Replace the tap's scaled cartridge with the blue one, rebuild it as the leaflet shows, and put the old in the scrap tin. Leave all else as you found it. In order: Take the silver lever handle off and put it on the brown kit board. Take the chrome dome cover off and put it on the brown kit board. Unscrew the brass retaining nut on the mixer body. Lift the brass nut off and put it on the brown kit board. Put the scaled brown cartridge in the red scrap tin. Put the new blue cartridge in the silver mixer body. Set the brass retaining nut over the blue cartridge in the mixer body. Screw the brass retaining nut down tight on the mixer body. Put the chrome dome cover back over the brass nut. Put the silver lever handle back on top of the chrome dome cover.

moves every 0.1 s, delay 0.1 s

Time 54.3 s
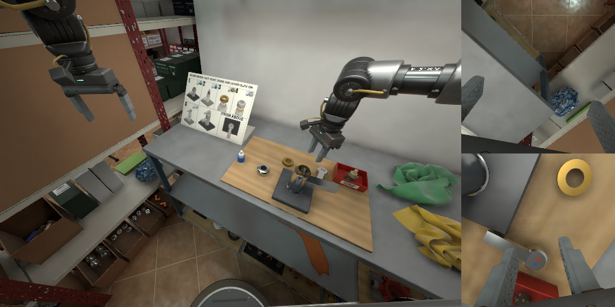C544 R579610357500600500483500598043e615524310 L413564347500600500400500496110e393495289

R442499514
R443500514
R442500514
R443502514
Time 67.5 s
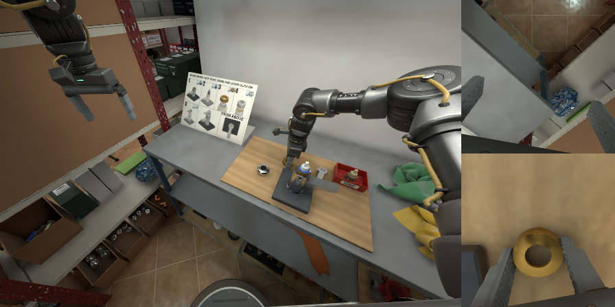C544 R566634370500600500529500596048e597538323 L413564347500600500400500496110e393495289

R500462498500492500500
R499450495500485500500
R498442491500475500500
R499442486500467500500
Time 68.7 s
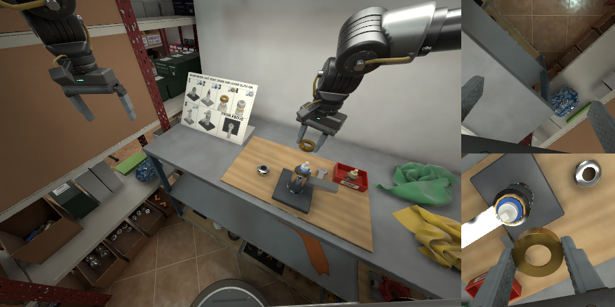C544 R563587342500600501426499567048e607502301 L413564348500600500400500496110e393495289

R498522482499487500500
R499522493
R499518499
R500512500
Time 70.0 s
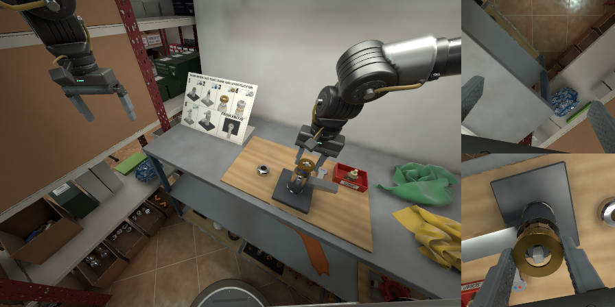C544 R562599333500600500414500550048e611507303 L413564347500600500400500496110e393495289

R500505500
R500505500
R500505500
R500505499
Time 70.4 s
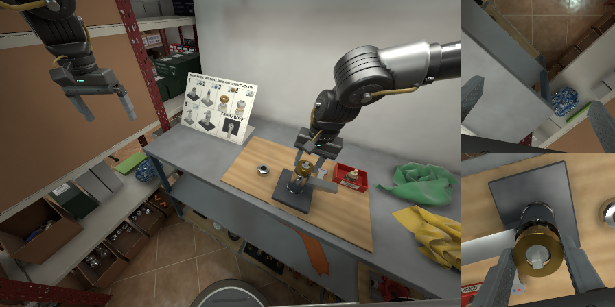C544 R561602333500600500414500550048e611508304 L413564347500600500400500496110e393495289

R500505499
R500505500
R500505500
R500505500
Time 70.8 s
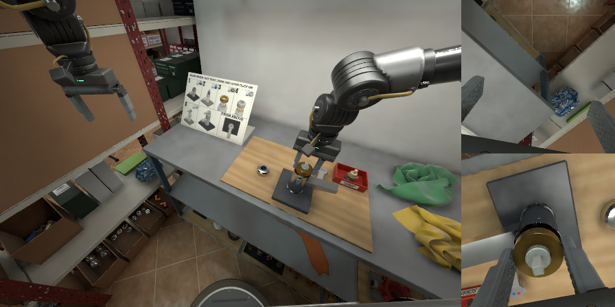C544 R562603333500600500414500550048e611509304 L413564347500600500400500496110e393495289

R500500500
hold
hold
hold
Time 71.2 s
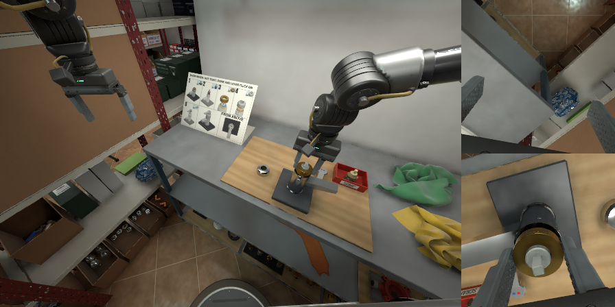C544 R562603333500600500414500550048e611509304 L413564347500600500400500496110e393495289

hold
hold
R500500500500505500500
R500500500500511500500
R500500500500521500500
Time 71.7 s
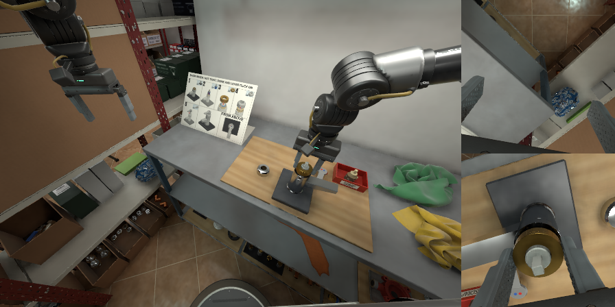C544 R562603333500600500417500556048e611510304 L413564347500600500400500496110e393495289

R500501500500530500500
R500501500500542500500
R500501500500550500500e501503501
R500502500500554500500
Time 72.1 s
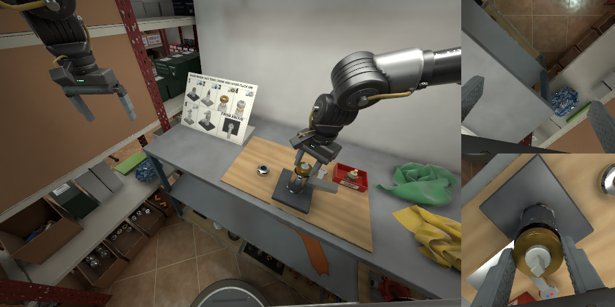C544 R562603333500600500458500591048e612511305 L413564347500600500400500496110e393495289

R500502500500555500500
R500502499500556500500e503503501
R500502499500556500500
R500502499500555500500
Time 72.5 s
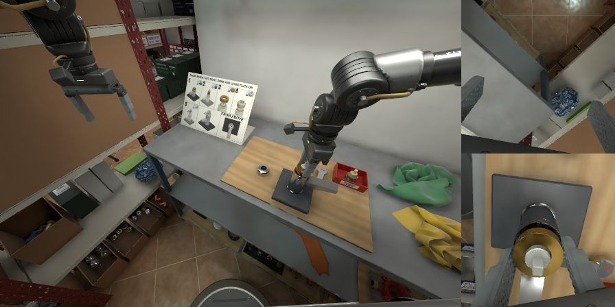C544 R562603333500600500533500594048e612512305 L413564347500600500400500496110e393495289

R500502499500555500500e501503501
R500502499500556500500
R500502499500555500500
R500502499500555500500
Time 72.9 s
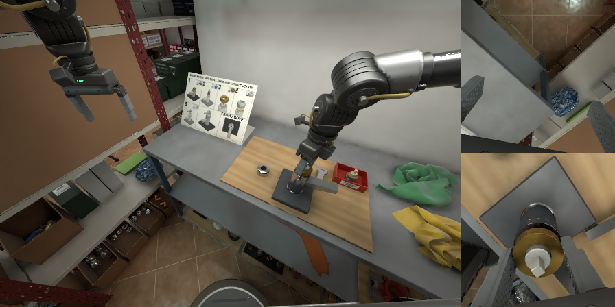C544 R562603333500600500585500552048e613513305 L413564347500600500400500496110e393495289

R500502499500555500500e500504502
R500502499500556500500
R500502499500556500500
R500502499500555500500e500503502
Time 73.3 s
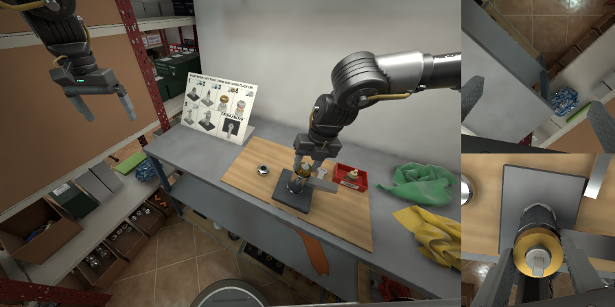C544 R562603333500600500595500469048e614515306 L413564347500600500400500496110e393495289

R500502499500556500500
R500502499500555500500
R500502499500556500500e501504501
R499502499500555500500
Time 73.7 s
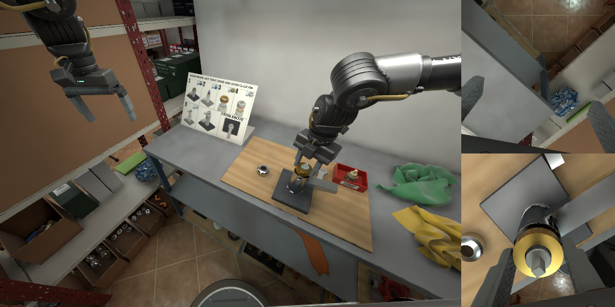C544 R562604333500600500546500411048e614516307 L413565347500600500400500496110e392495289

R499502499500555500500e498497499
R499502499500555501500e497493498
R499502499500556500500
R499502499500556500500
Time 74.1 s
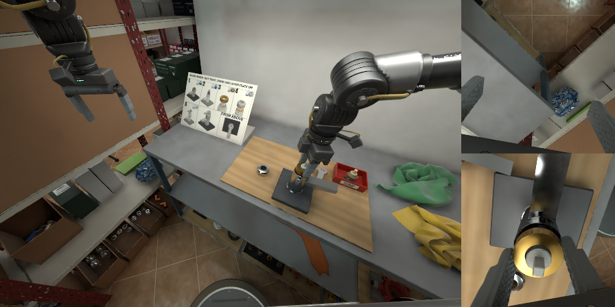C544 R562604333500600500481500402048e613515306 L413564347500600500400500496110e393495289

R500502499500552500500e501503501
R500502499500534500500
hold
hold
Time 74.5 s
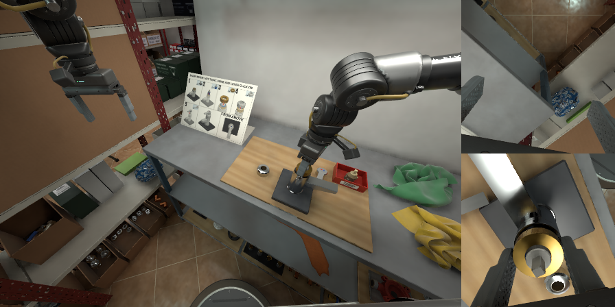C544 R562604333500600500429500429048e613515306 L413564347500600500400500496110e392495289

R500502500500500500500
hold
R500500500
hold
hold
hold
R500500500500500500500
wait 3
R500500500500500500514
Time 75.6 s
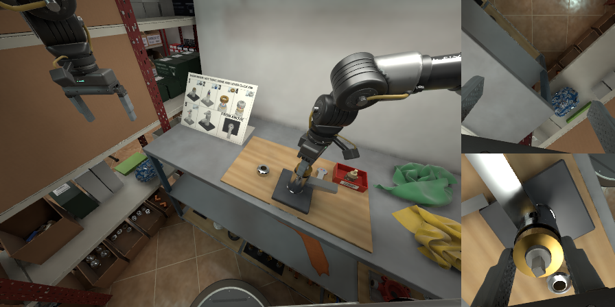C544 R562604333500600500429500430048e613515306 L413564347500600500400500496110e392495289

R500500500500500500510
hold
hold
R500500500500495500500
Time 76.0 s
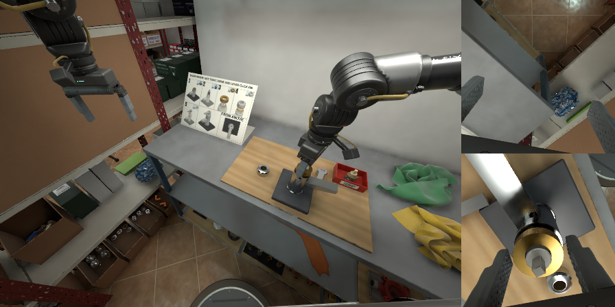C544 R562604333500600500429500430058e613515306 L413564347500600500400500496110e392495289

R500501499500475500500
R500502499500456500500
R500501500500446500500e499497499
R500500500500443500500
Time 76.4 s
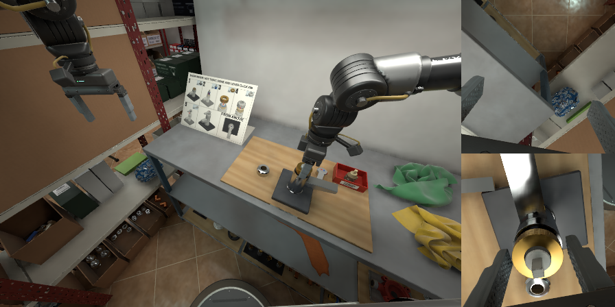C544 R562604333500600500463500407058e614516306 L413564347500600500400500496110e392495289

R499499500500443500500
R499500499500443500500e498496499
R500500500500443500500
R501500500500444500500
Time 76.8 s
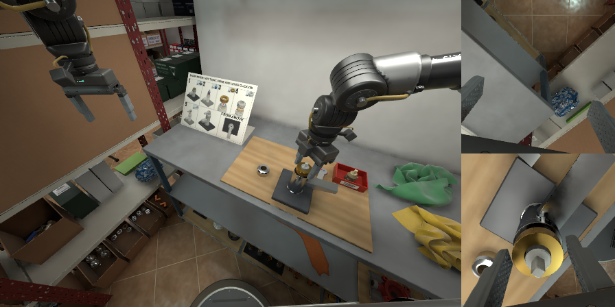C544 R562604333500600500549500413058e613514306 L413564347500600500400500496110e393495289

R500499500500444500500e498495498
R500499500500444500500
R500499500500443500500
R500500500500443500500e498496499
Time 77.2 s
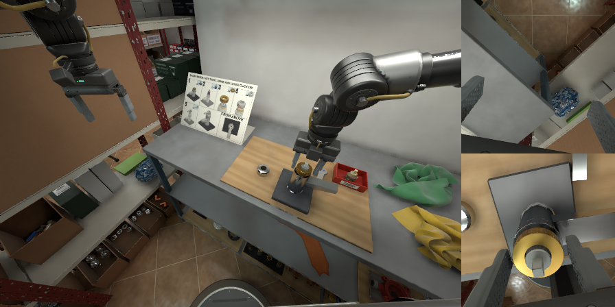C544 R562604333500600500597500474058e612512305 L413564347500600500400500496110e393495289

R500500500500444500500
R500500500500443500500
R500499500500442500500e499496498
R500499500500443500500
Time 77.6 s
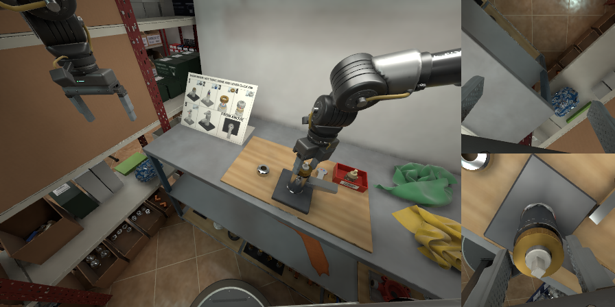C544 R562604333500600500591500541058e612511305 L413564347500600500400500496110e392495289

R500499499500443500500
R500500499500443500500e498495498
R500500500500443500500
R500500500500443500500e503505502
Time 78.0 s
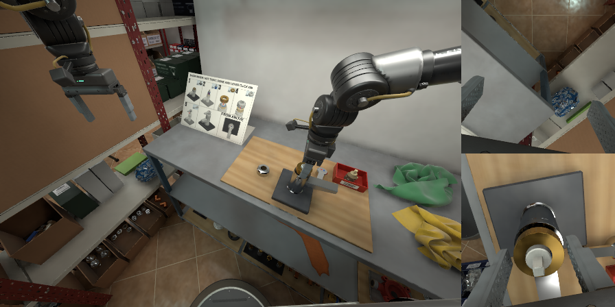C544 R562604333500600500534500594058e611510304 L413564347500600500400500496110e392495289

R500500500500443500500
R500500500499443500500
R500500500499443500500
R500499500500448500500
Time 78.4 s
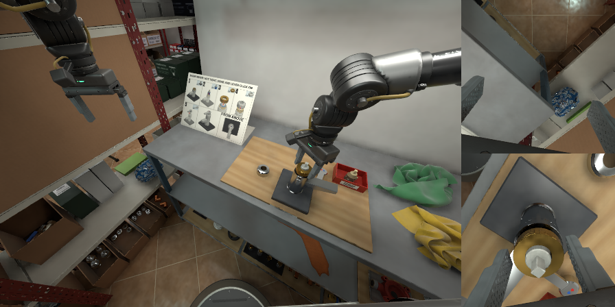C544 R561604333500600500447500585058e611511305 L413565347500600500400500496110e392495289

R500499500500468500500
hold
R500500500500498500500
R500500500500500500479
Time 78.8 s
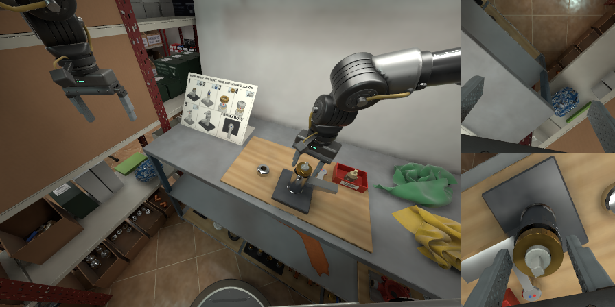C544 R561604333500600500425500566058e611511305 L413565347500600500400500496110e392495289

hold
hold
R500500500
R500500500500505500500e499497498
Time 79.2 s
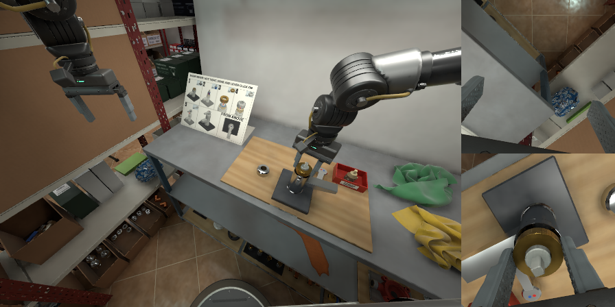C544 R561604333500600500425500566048e611511305 L413565347500600500400500496110e392495289

R500500500500525500500e500499499
R500500500500546500500
R500500500500557500500
R500500500500559500500e502503501
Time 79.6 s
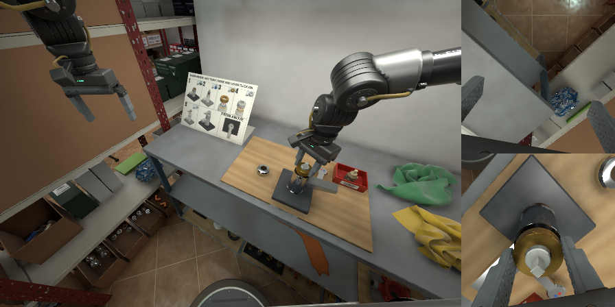C544 R562604333500600500459500591048e611511305 L413564347500600500400500496110e393495289

R500500500500559500500
R500500500500559500500
R500500499500560500500e501503501
R500500499500559500500
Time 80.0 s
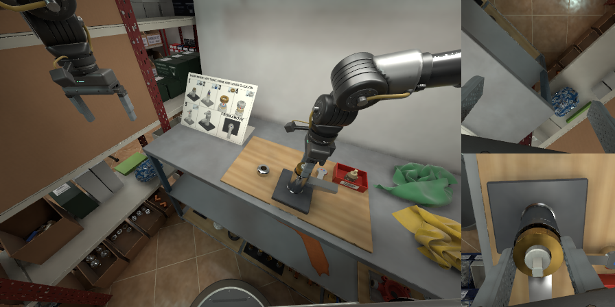C544 R562604333500600500540500592048e612513305 L413565347500600500400500496110e392495289

R500500499500559499500
R500500499500560499500e501503501
R500500499500560500500
R500500499500560500500
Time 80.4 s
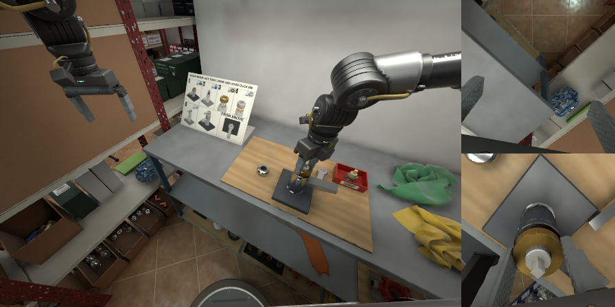C544 R562604333500600500595500532048e613514306 L413564347500600500400500496110e392495289

R500500499500559499500e501501501
R500500499500559499500
R500500499500559500500
R500500499500560500500e500503501
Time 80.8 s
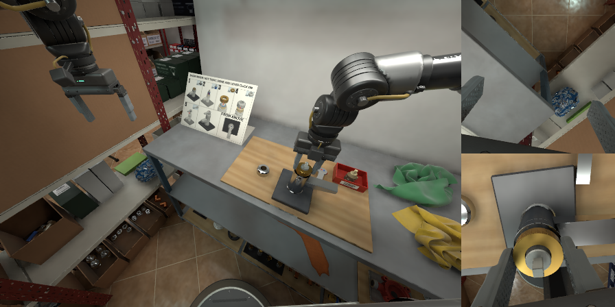C544 R562604333500600500588500453048e613515306 L413564347500600500400500496110e392495289

R500500499499560500500
R499500499500559500500
R499500499500559500500e500502501
R499500499500559500500e496492498
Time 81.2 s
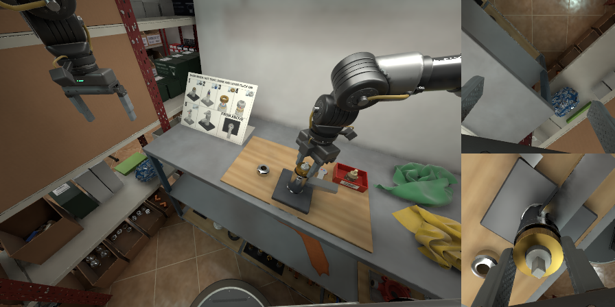C544 R562604333500600500524500403048e614516306 L413564347500600500400500496110e392495289

R499500499500560500500
R499500499500560500500e499497500
R499500499500558500500
R499500500500553500500
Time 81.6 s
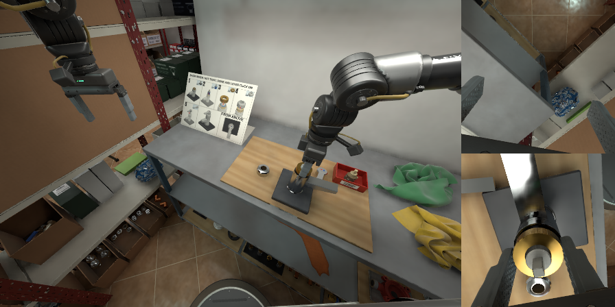C544 R562604333500600500436500423047e613515306 L413565347500600500400500496110e392495289

R500500500500534500500
hold
hold
hold
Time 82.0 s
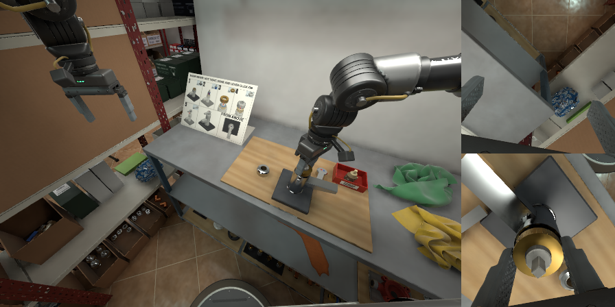C544 R562604333500600500416500445048e614516307 L413565347500600500400500496110e392495289

R500500500500500500514
R500500500500500500510
hold
hold
R500500500500495500500
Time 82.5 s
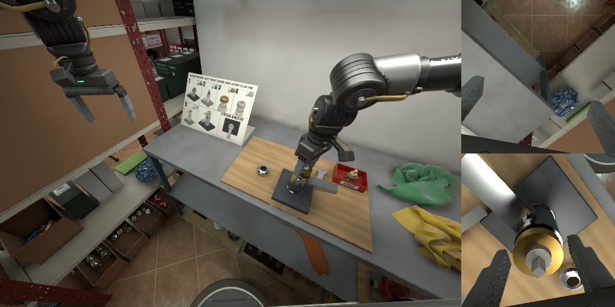C544 R562604333500600500416500445058e614516307 L413565347500600500400500496110e392495289

R500500499500476500500e499496498
R500500499500456500500
R500499500500446500500
R500499500500443500500e499496499
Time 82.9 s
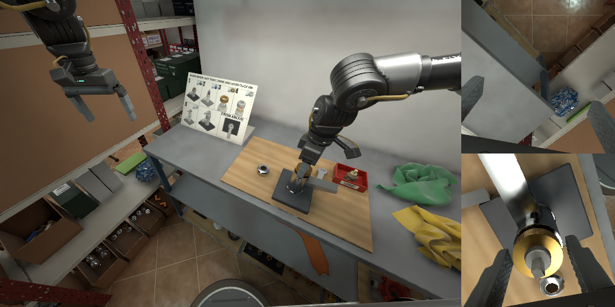C544 R562604333500600500454500411058e613515306 L413564347500600500400500496110e393495289

R500500500500443500500
R500500500500443500500e498495498
R500500500500443500500
R500500500500443500500
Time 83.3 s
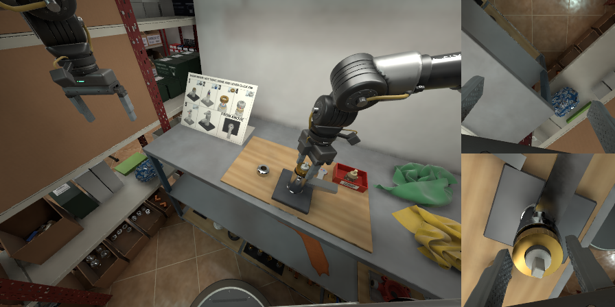C544 R562604333500600500531500405058e613513306 L413564347500600500400500496110e393495289

R500500500500443500500e498496499
R500500500500444500500
R500499500500444500500
R500500499500443500500e498496499
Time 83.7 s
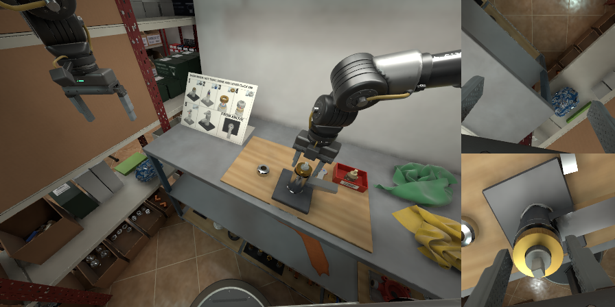C544 R562604333500600500585500447058e612512305 L413564347500600500400500496110e393495289

R500500500500444500500
R500500500500444500500
R500500500500443500500e498496498
R500500500500443500500
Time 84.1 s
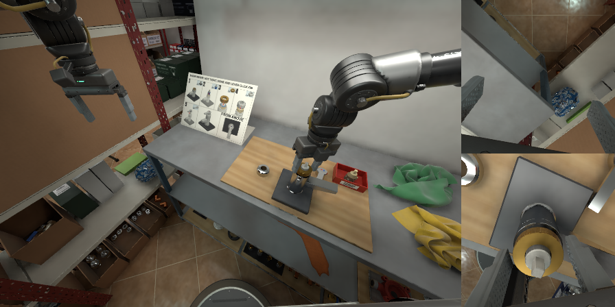C544 R562604333500600500597500523058e612512305 L413565347500600500400500496110e392495289

R500499500500444500500
R500499500500443500500e498496499
R500500500500443500500
R500500500500443500500e503505502
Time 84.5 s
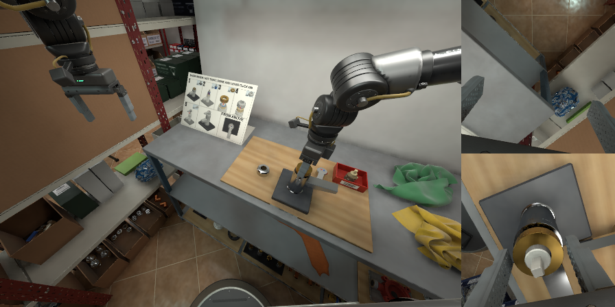C544 R562604333500600500552500585058e611510305 L413564347500600500400500496110e393495289

R500500499500443500500
R500500500499444500500
R500500500499443500500
R500500500500448500500e498496498
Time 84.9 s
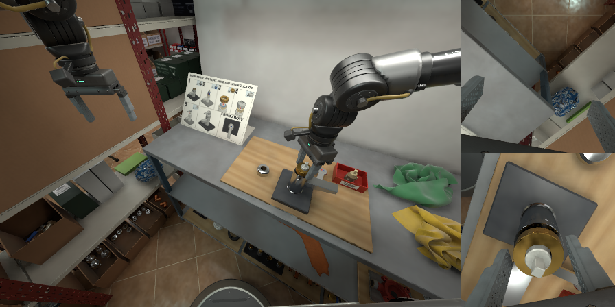C544 R561604333500600500475500597058e611511305 L413565347500600500400500496110e392495289

R500500500500467500500
R500499500500487500500
hold
R500500500500500500479
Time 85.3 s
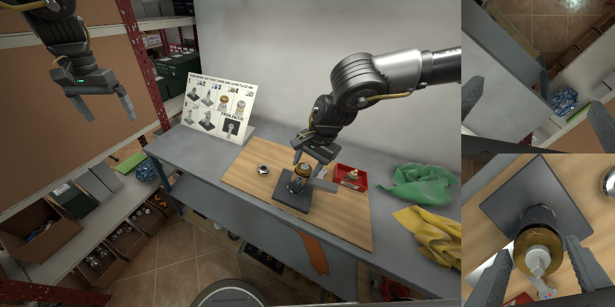C544 R562604333500600500440500580058e611510305 L413564347500600500400500496110e393495289

hold
hold
hold
hold
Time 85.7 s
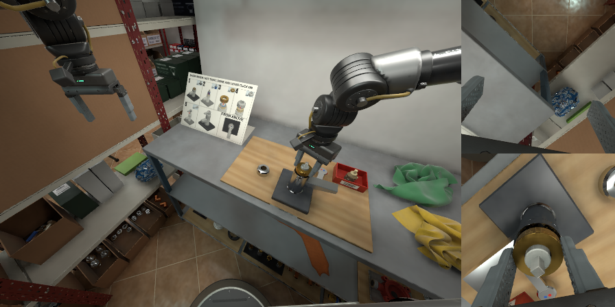C544 R562604333500600500440500580047e611510305 L413564347500600500400500496110e392495289

hold
R500500499500506500500
R500500499500526500500
R500500499500546500500
R500500499500557500500e502503501
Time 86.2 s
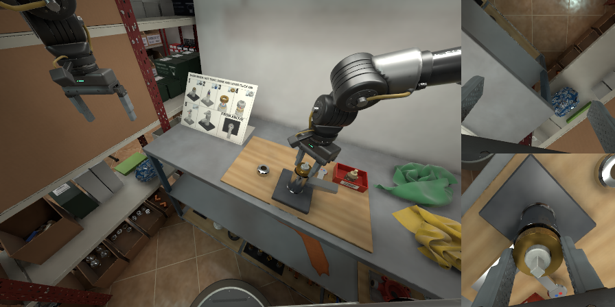C544 R562604333500600500459500591047e611510305 L413564347500600500400500496110e393495289

R500500499500559500500
R500500500500559500500
R500500500500559500500e502503501
R500500500500559500500
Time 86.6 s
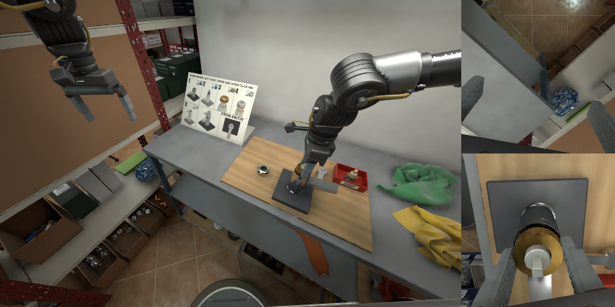C544 R562604333500600500539500592047e612512305 L413565347500600500400500496110e392495289

R500500500500560500500
R500500499500560500500
R500500499500559500500e500502500
R500500499500559499500
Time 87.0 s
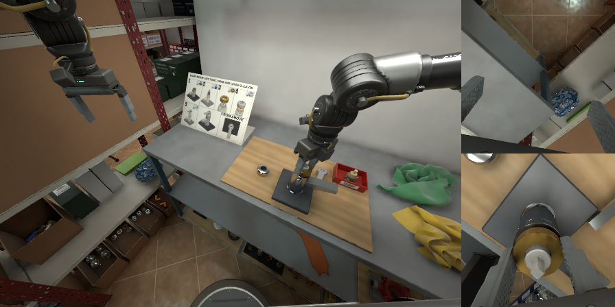C544 R562604333500600500594501533047e613514306 L413565347500600500400500496110e392495289

R500500499500559499500
R500500499500559499500
R500500499500560499500e500502502
R500500499500560499500
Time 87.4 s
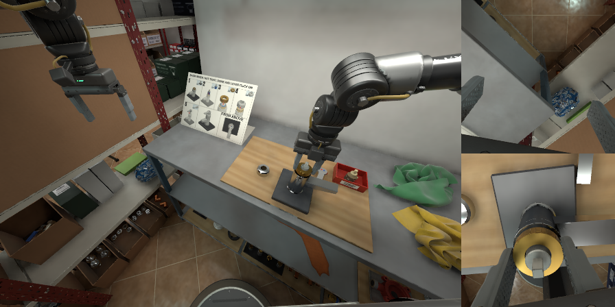C544 R562604333499600500588501453047e614515306 L413564347500600500400500496110e392495289

R500500499500559499500
R500500499500559499500e498502502
R500500499499559500500
R500500499499559500500e499499500
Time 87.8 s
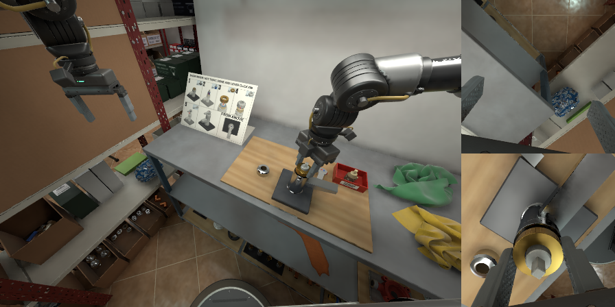C544 R562604333500600501525501403047e614517306 L413565347500600500400500496110e392495289

R500500499499559500500e496493499
R500500499499559500500
R500500499499559500500e498498500
R500500499499559500500
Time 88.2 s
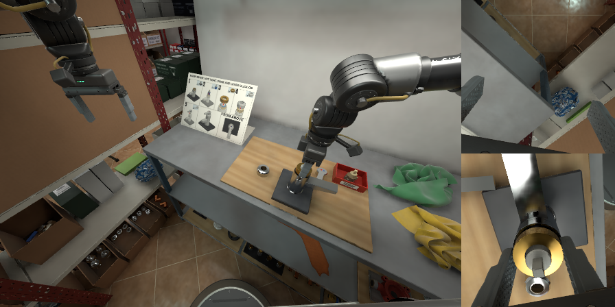C544 R562604333500600501446500416047e614515306 L413565347500600500400500496110e392495289

R500500499499554500500
R500500499500534500500
R500500499500514500500
hold
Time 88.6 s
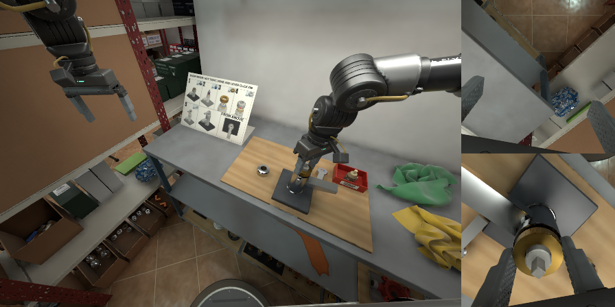C544 R562604333500600500407500463047e614516307 L413565347500600500400500496110e392495289

hold
R500500499500499500514
R500500499500499500511
hold
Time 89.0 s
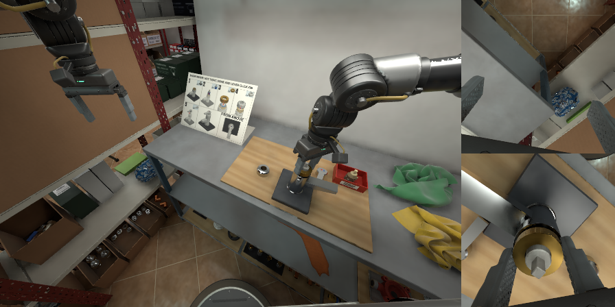C544 R562604333500600500407500463054e614516307 L413565347500600500400500496110e392495289

hold
hold
R500500501500486500500e498497499
R500500500500465500500
R500500500500450500500
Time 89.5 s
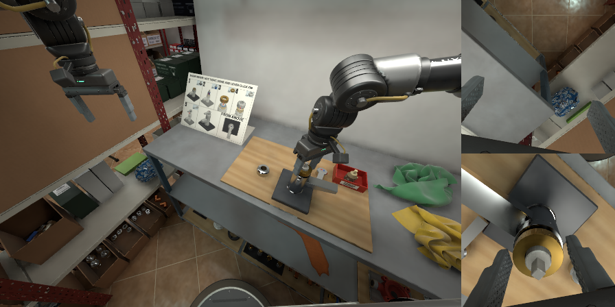C544 R562604333500600500413500451058e613516306 L413564347500600500400500496110e392495289

R500499500500445500500e498496499
R500499500500443500500
R500499500500443500500
R500500499499443500500e498496499
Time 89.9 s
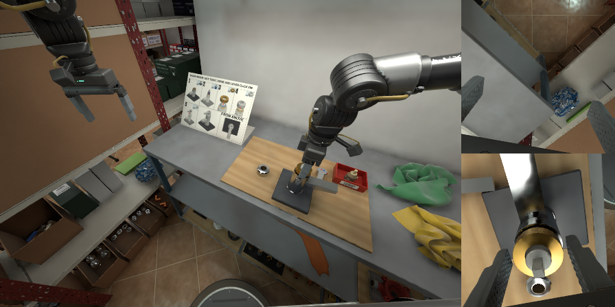C544 R562604333500600500462500407058e613515306 L413564347500600500400500496110e392495289

R500500500500443500500
R500500500500443500500
R500500500500443500500e498496499
R500500500500443500500
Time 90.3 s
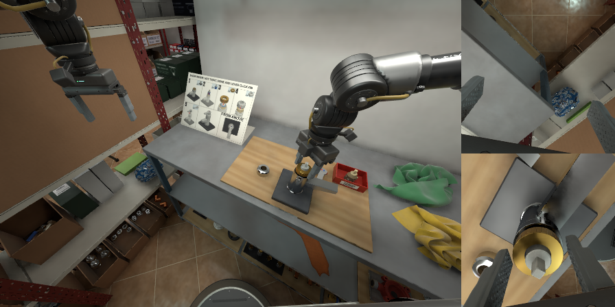C544 R562604333500600500540500408058e613514306 L413565347500600500400500496110e392495289

R500500500500444500500
R500500500500444500500e498495498
R500500500500443500500
R500500500500443500500
